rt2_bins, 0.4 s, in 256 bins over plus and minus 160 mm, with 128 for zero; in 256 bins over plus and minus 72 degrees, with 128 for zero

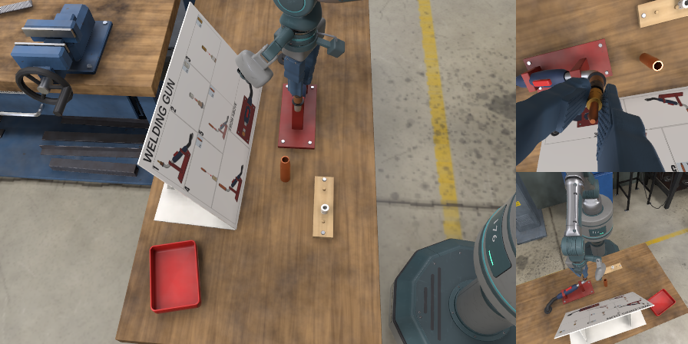R 646 -162 209, 0 0 -100, 42 91 0, 14. Base. Camera 568 440 928, 14 -47 -87, -98 -19 -6

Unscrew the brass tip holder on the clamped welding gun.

0 124 127 128 128 128 217 223 128 128 128
